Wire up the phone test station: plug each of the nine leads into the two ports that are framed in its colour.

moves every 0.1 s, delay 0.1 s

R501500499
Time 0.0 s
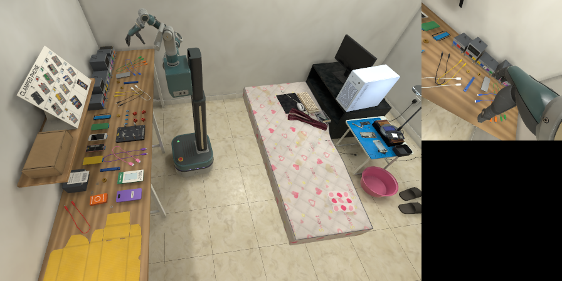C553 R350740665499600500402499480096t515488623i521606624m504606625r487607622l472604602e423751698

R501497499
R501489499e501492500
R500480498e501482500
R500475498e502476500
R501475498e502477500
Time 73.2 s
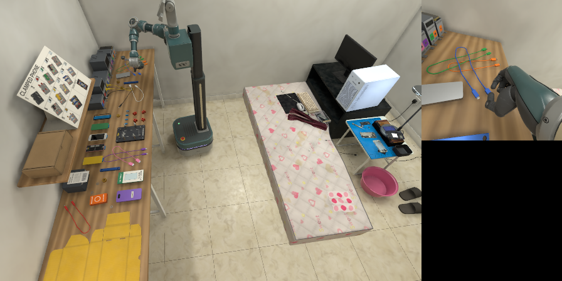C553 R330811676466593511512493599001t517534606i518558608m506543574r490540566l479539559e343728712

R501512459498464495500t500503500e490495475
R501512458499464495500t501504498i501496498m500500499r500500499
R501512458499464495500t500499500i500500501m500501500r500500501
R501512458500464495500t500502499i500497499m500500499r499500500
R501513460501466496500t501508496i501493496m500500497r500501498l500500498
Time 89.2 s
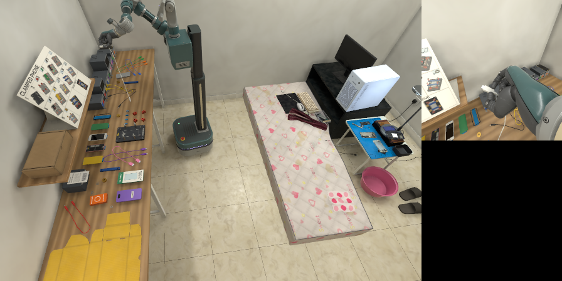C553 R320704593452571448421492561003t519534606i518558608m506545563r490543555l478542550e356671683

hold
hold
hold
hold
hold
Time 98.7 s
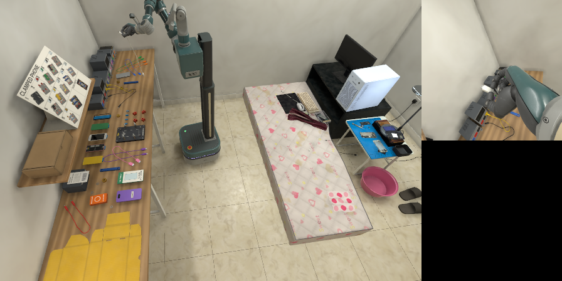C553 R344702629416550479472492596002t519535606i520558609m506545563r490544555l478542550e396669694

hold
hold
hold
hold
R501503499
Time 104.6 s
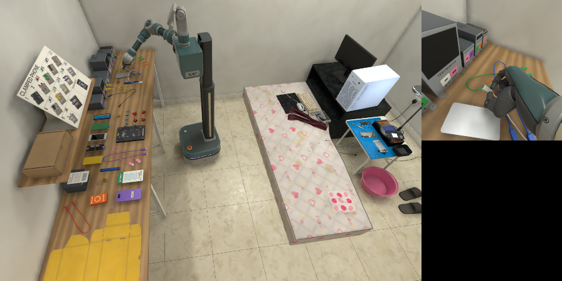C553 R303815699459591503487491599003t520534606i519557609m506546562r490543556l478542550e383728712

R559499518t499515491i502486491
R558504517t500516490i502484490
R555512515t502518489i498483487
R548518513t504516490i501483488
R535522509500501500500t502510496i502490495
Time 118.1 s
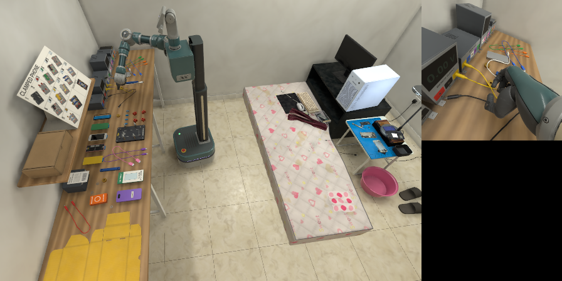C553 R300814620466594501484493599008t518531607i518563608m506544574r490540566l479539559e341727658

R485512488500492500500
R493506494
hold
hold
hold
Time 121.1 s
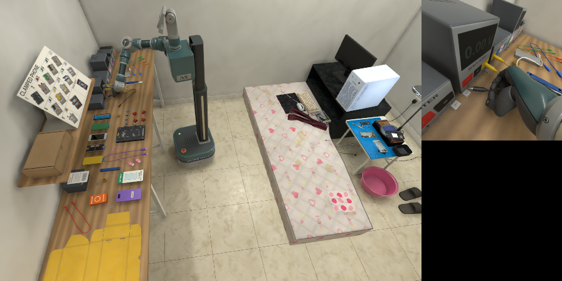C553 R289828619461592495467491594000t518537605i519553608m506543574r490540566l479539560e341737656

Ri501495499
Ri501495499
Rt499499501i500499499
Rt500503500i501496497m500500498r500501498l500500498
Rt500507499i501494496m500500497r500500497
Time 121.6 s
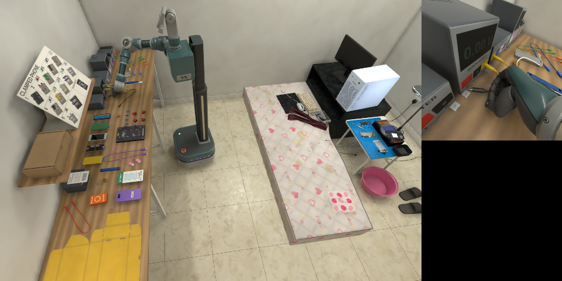C553 R289828619461592495467491594000t518536604i520550607m506543574r490540566l479539559e341737656

Rt500507498i501493495l501500497
Rm500500497r500500497
Ri501492495m500500497r500500497l501501497
Rm500500497
Rm500500497r500500497l500500498
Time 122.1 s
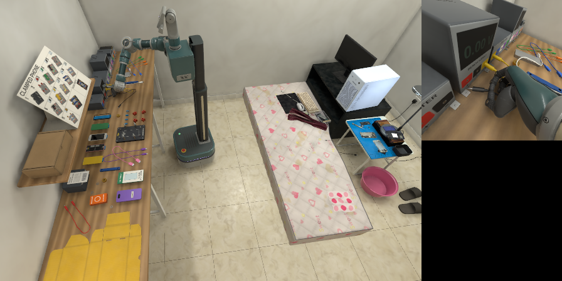C553 R289828619461592495467491594000t519537605i520550608m506543569r491540561l479540555e341737656

Rt500506498m500500497l500500498
Rm500500497r499500497l500500498
R503500500m500500497l500501498
R505498500r500501498l500501498
R507495499500501500500m500501498
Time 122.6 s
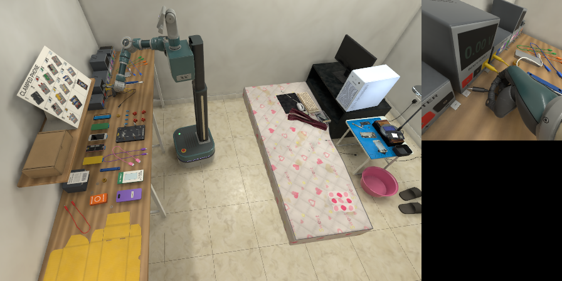C553 R289828619462592495467491594000t518537605i519550608m506543564r490540558l479541552e341737657

R510492498500502500500t500507497l500501499
R515493493500504500500t500505499i501494496m500501499r499501499
R520496489500505500500t500502500i501495497
R523499487500506500500m500500501r499502500
R523500487500507500500t500503499r500501501l500500501
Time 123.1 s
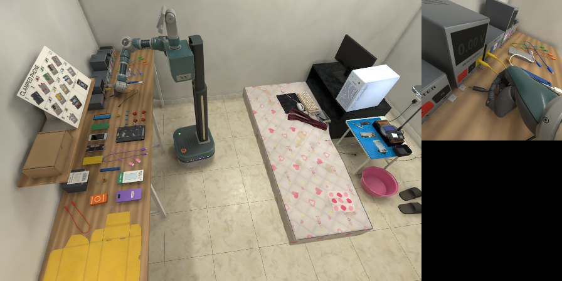C553 R297826616461592498473491596000t518537606i519550609m506545563r490542556l478542551e341736655

R521502488500506500500m500500502
R517503490500505500500
R511504494l501499501
R505505497
hold
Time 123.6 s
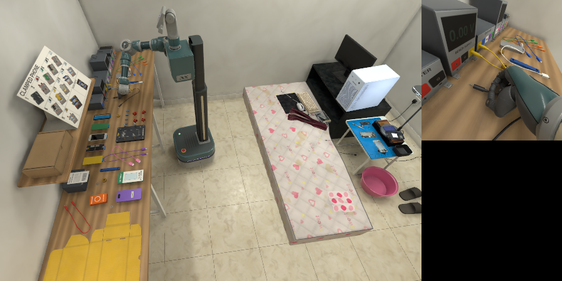C553 R303828612461592500480491598000t518537606i520550609m506545565r490542558l479541553e341739651

hold
Ri501495496
hold
hold
Rt499501500i500499498m500499502r500500502l500500501
Rt499497501i499506499m500500506r500500504l500500503
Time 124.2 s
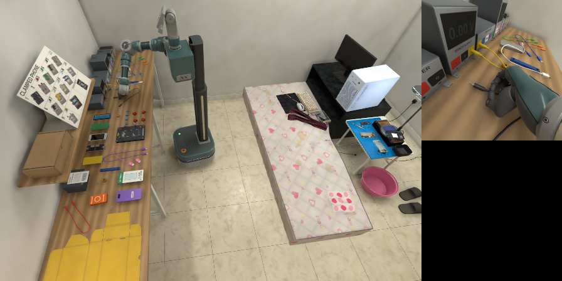C553 R303828612461592500480491598000t518537605i520550609m506545565r490542558l479541553e341740651

Rt499494501i498511499m500500506r500499504l500499503
Ri498511500
Rt500494501m500500502r500500502l500500502
Rt500495501m500500502r500500502l500500502
Rm500500502r500500502
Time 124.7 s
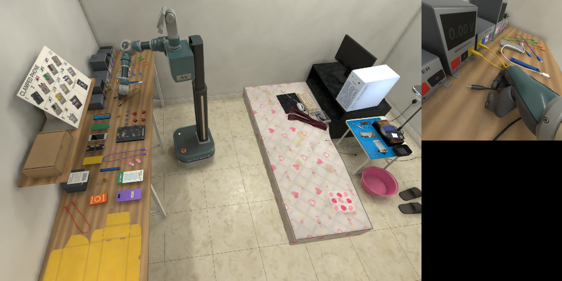C553 R303828612461592500480491598006t518532605i518562608m506544571r490542563l478540557e341739651

Rt499496502m500500502r500500502l500500502
Rr500500502
Rm500499501r500499501l501500501
Rt499498501r500499501
Rl501499501
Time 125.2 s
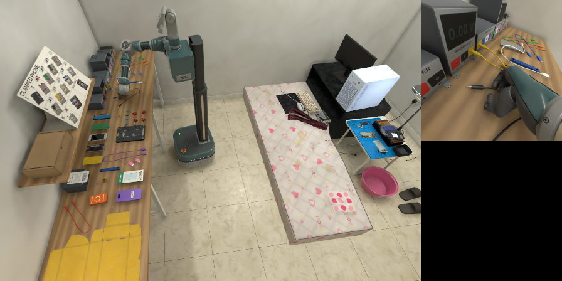C553 R303828612461592500480492598008t518530606i518563608m506544574r490541565l478540559e341739651

hold
hold
Rt499499502
hold
hold
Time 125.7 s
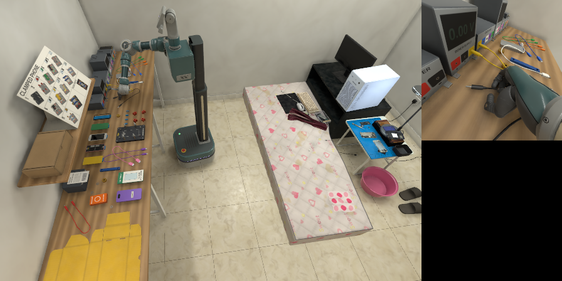C553 R303828612461592500480492598007t518531606i518563608m506543574r490540566l479539560e341739651

hold
hold
R501498500
R501494500501500500500
R500488499501499499500
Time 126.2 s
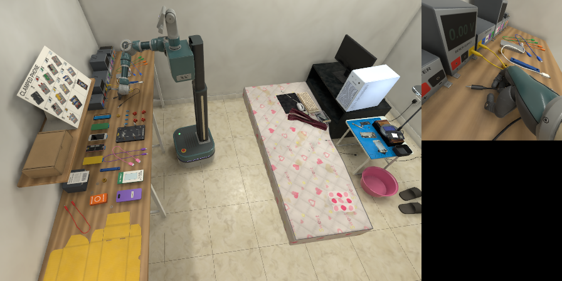C553 R303827612461592500480492598008t517530607i518563608m506543574r490540566l479539560e341739651

R500483498501497498500t500500499i500501500
R498482498500492496500
R496484497500487493500
R495489496500484491500
R496493495500483491500
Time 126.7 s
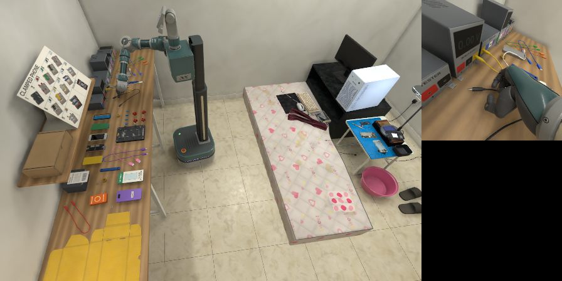C553 R302820610471596495464494593009t517530607i518564608m506543574r490540566l479539560e341732655

R497496496500486493500
R498497497500490495500
hold
hold
hold
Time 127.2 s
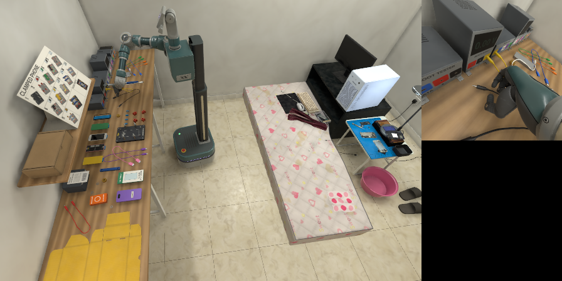C553 R301819609480598491450497587009t517530607i518564608m506543574r490540566l479539560e341729658

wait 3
R498502500500497500500
R495505501499493500500
R491509503499489500500
R489512504499487500500
R491514503500490500500
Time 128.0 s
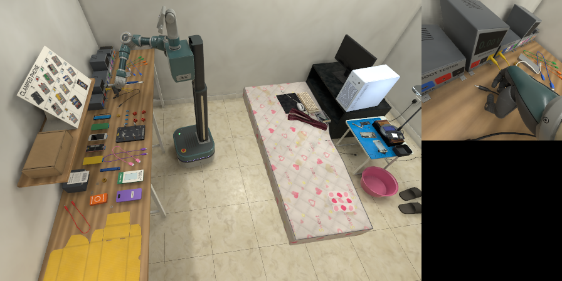C553 R298822610481598488441498581009t517530607i518564608m506543574r490540566l479539560e342730661

R494514500500494500500
R498513498500497500500
R500510499
R501507499
R501504500
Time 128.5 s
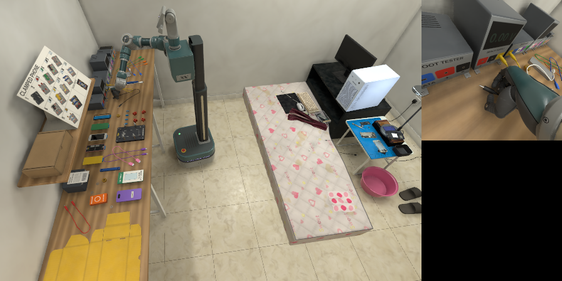C553 R296828610483598487434499575009t517530606i518564608m506543574r490540566l479539560e342733660

Rt501500500
hold
Rt501502500i500497500
Rt500504501i500496501
Ri500496501
Rt500504501i501495501
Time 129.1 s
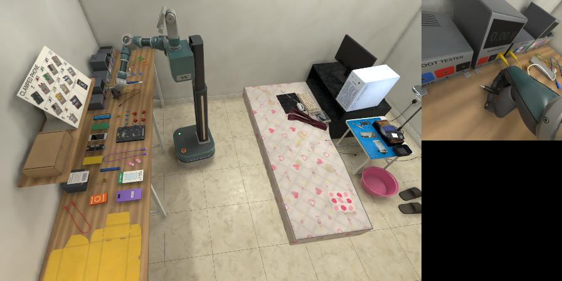C553 R295828610482597486434499575003t518534606i518560608m506543574r490540566l479539560e342733660

Ri501495500
Ri501495500
Rt500500499i500498499
Rt501506496i501493496m500500498r500500498l500500498
Rt501511493i502489492m500500497r500500497
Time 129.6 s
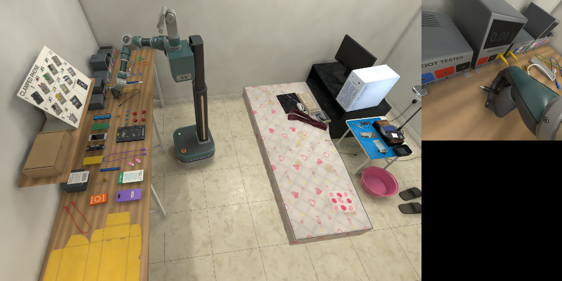C553 R295829610482598486434499576000t518535605i519556607m506543573r490540565l479539559e342734660

Rt501513493i502488493m500500497l501500497
Rt501513494i502487494m500500497r500500497
Rm500500497r500500497l501501497
Rm500500497
Rt502513493i501488493m500500497r500500497l500500498
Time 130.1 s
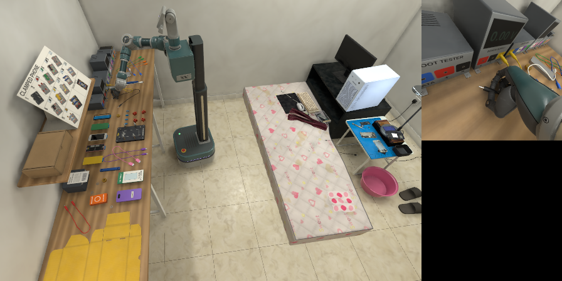C553 R295829610482598486434499576000t518536605i521555607m506543568r490540561l479540555e342734660

Rm500500497l500500498
Rt502517490i502485490m500500497r500501497l500500498
R502500499t504524483i505478483l500501498
R502497499t504525482m500501498
R502490500t504526482i505476482r499501499l500501499
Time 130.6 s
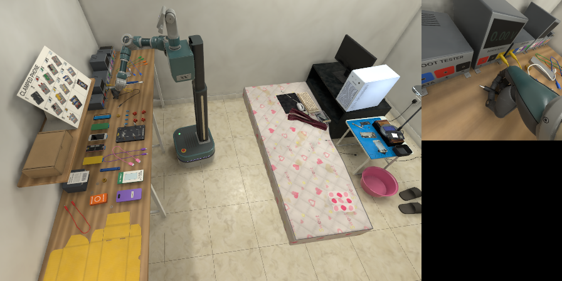C553 R295828610483598487434499575000t518537605i519555607m506544564r490541557l479541552e342733660

R502482501t503523485i505479485m500501498r499501498l500501499
R506475504500503500500t503519488i504482488m500501498l500501498
R513472508500506500500t502515491i503485491m500501497r500501498
R522470515500511500500t502512493i503488493m500501498l500501499
R529471521500514500500t502514492i503487492m500501500r500502499
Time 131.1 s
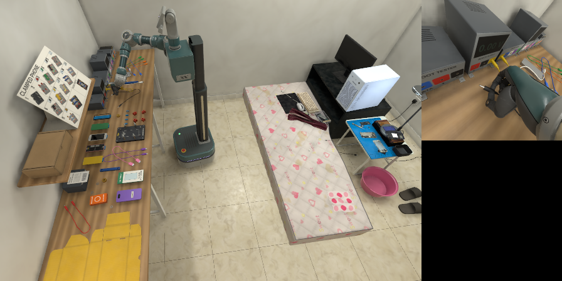C553 R300817614481597488441499581000t518536606i519555608m506545561r490542555l478542550e343727666

R528477523500518500500t502517490i503484489m500500501r500501500
R522486521501520500500t502520487i504482487e503493508
R507500514501521499500t503522485i505480485
R491512506500520500500t504524483i505478482m500500501
R478521500500518500500t503521487i504480486
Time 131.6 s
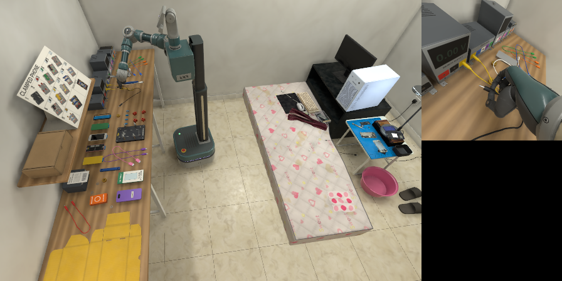C553 R306812623478597495471499596000t518537606i519555608m506545562r490543555l478542550e344726668

R473523496500515500500t502517490i503484489m500500499r500501499
R477519495500510500500t502513493i503487492
R485513497500506500500t502515491i503485490
R493505499t502518489i503483488m500500501r500500501
Rt502515491i503486491m500500501
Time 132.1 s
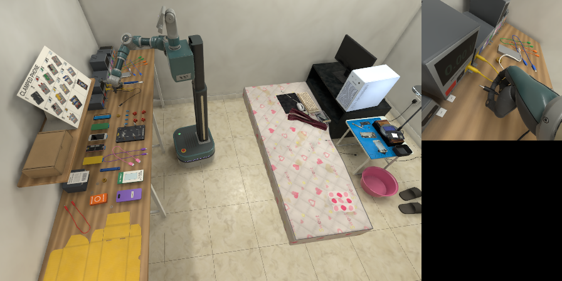C553 R296821622478598499487499599000t518536606i519555608m506545561r490544555l478543550e342732659

R501499499t502513493i503488493
hold
hold
hold
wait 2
R493500498505501501500
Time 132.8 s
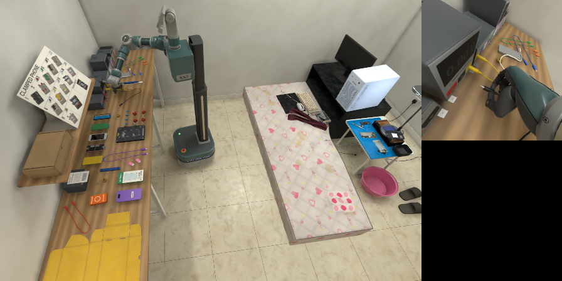C553 R296821622478597499487499599000t518536606i519555608m506545562r490544556l478543550e342732659

R484500497509501502500
R478500495511501503500
R477500496510501503500
R482499497507502502500
R488499498503502501500
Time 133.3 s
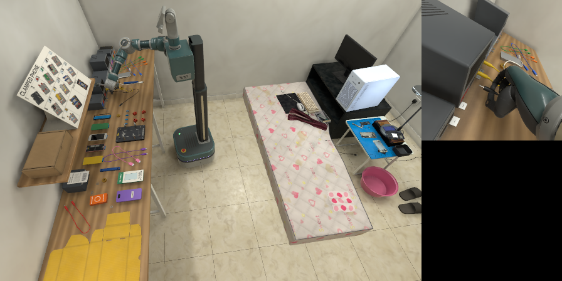C553 R286821621475596514490483598000t518536606i519555608m506545562r490544556l478543550e340736646

R493499498501503500500
R495499498500503500500
hold
Rt502514492i503486491
R500499500t502517490i504484489l501499501
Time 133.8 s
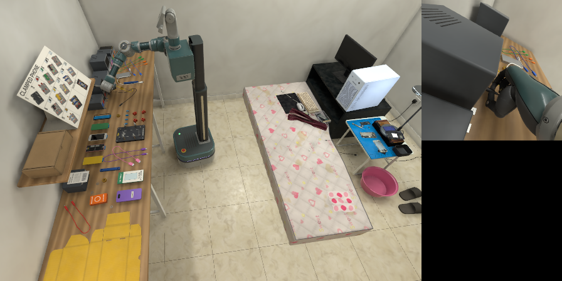C553 R283821620475596516493482598000t518536606i519555608m506545562r490544556l478543550e340737643

Rt503520487i505482486
Rt503523484i505478483
Rt504526482i506477481
Rt504527480i506476479
hold
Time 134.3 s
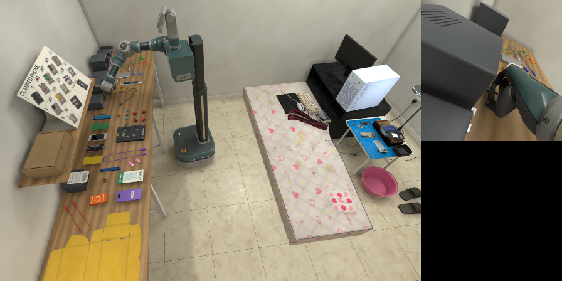C553 R283821620475596516493482598000t518537606i519555608m506545562r490544556l478542551e340737643

hold
R497498500500501500500
R495498499500502501500
R493498499500504501500
R494499499500505500500
R493498498500505500500
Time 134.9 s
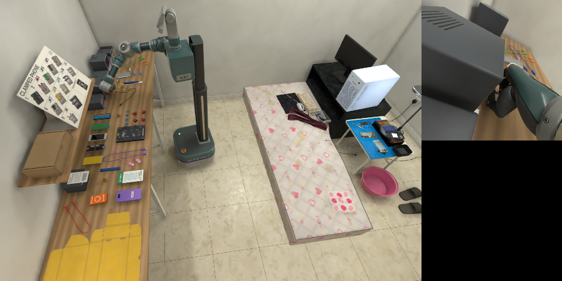C553 R282821621476596517498482598000t516537606i519555608m506545562r490544556l478542551e340738641

R493498498499504501500
R494498498499503501500
R496498499
hold
hold
R498498500500500500500t504514492i503486491
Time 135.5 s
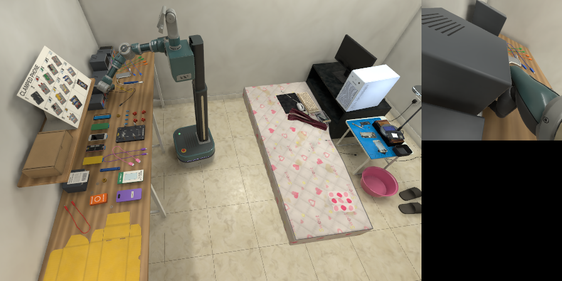C553 R281821620477596517502483598000t515537606i519555608m506545562r490544556l478542551e340739639

R500499500t500499500i500499500
Ri500501500
R501499500t500499500i500501500
Rt501499500i500502500
Rt501498500i500502500
Rt501496500i500504499
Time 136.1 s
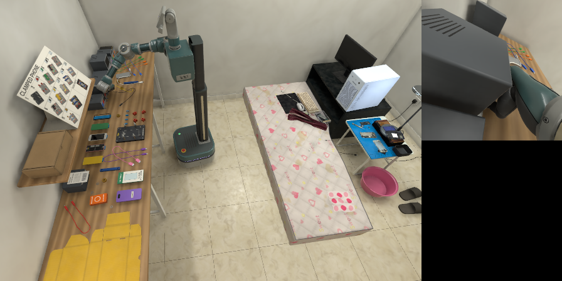C553 R280821620477596517502483598002t515535606i518558608m506545562r490544556l478542551e340739639

Rt500496499
Rt500499500
Ri499502501
R502500500
Rt500501500
hold
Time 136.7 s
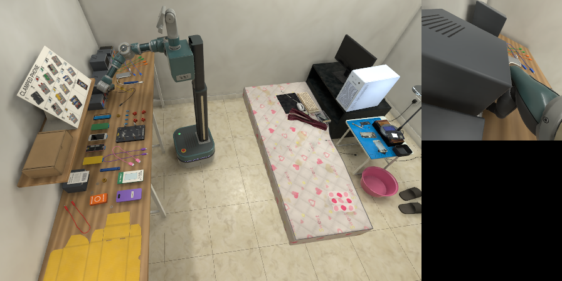C553 R281821620477596518502482598006t515533606i518561608m506545562r490544556l478542551e340739639

hold
R502497500498500500500t501497500i499505500m500499505r500498503l500500503
R504493501495500500500t502497500i499506500m500499506r500496504l500499503
R508486501492500501500m500500506r500498504l501498506
R513480500491499501500i500499500m500500506r500498504l500499504
R520477497491495500500m500500505r500498503
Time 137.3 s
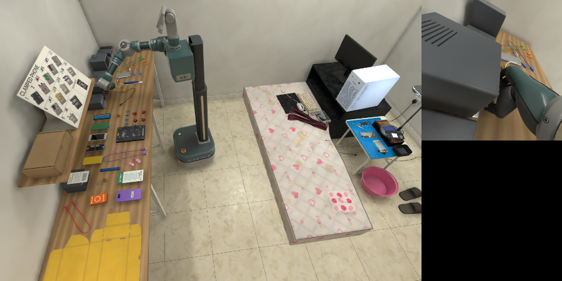C553 R284815620476597507501493600011t517530606i517565608m506544570r490540562l478540557e340734648

R525479493493490499500m500499505r500500505l500500502
R528486486497482499500t500501501m500500502
R528494480500476500500m500500502
R528500474500470500500m500500501l500500501
R527503471500467499500
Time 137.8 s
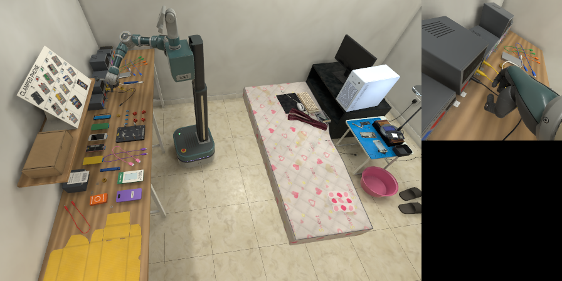C553 R297811610477597493462498593009t517530607i518564608m506544574r490540566l478540559e341727658

R526503469500466499500
R526504469501466500500l501499501e500492499
R525506469501466500500
R524508471501466500500
R521511474500470499500
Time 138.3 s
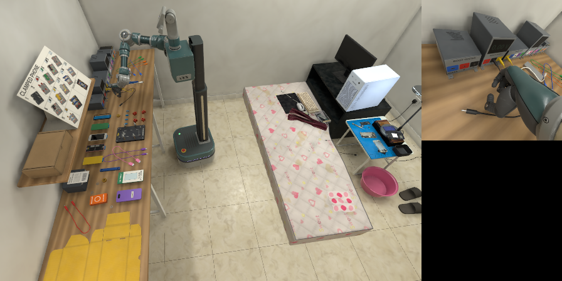C553 R309814596485598484420498559009t517531607i518564608m506544574r490540566l479539560e341724658

R518512478500476500500
R514511483499484500500
R510508488499490500500
R506505494500495500500
hold
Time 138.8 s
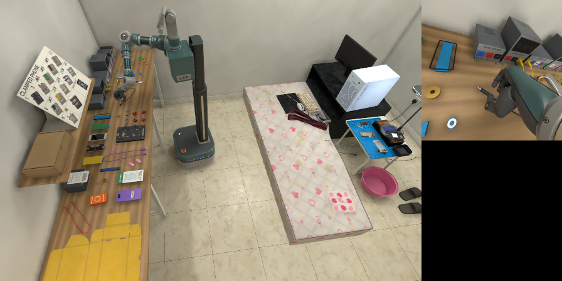C553 R315819588491598480406498535009t517531607i518564608m506544574r490540566l479539560e341726657

hold
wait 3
R500499499
hold
R500499499
hold
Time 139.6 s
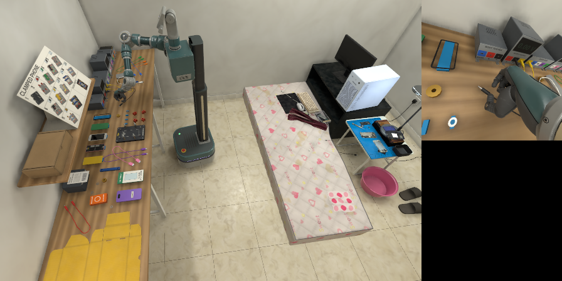C553 R314819588491598480406498535009t517531607i518564608m506544574r490540566l479539560e341726657

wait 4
R500503500500504500500
R499508501500508500500
R499514501500512500500
R499518500499512500500
R499518500500509500500
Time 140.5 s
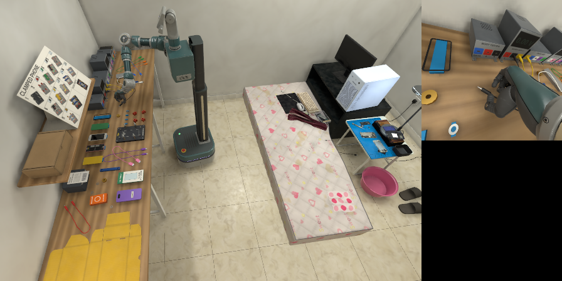C553 R313825589488597481413499550009t517531607i518564608m506544574r490540566l479539560e340731653

R500516499500504500500
R501511499
R501507500
hold
Rt501499500
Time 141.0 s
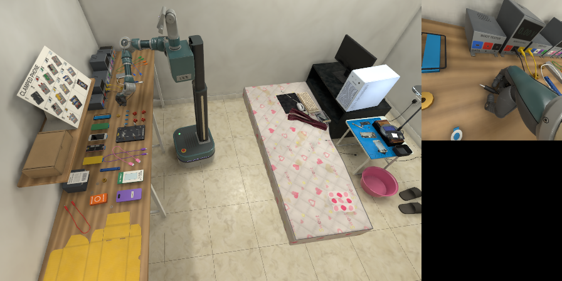C553 R313828588487597481414499551008t517531606i518564608m506544574r490540566l479539560e340734651

Rt500502500i500497500
Rt500504500i500495500
Rt500504501
Rt500503501i500495501
Rt500502501i500495501
Ri501495500
